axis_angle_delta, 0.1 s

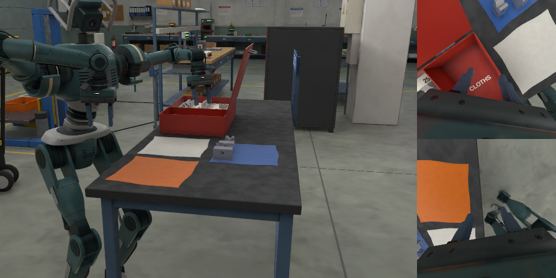R 344 -162 161, 0 0 -100, -76 -65 0, 59. L 332 392 152, 25 -7 -97, -28 -96 -1, 57. Base. Camera 1499 -964 503, -62 74 -28, 77 64 1

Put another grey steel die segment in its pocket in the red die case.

right position: 0.0 0.0 0.0
left position: 2.8 -3.4 -0.3; rotation: 0.19 0.28 -0.94 9.0
base: 0.0 0.0 0.0
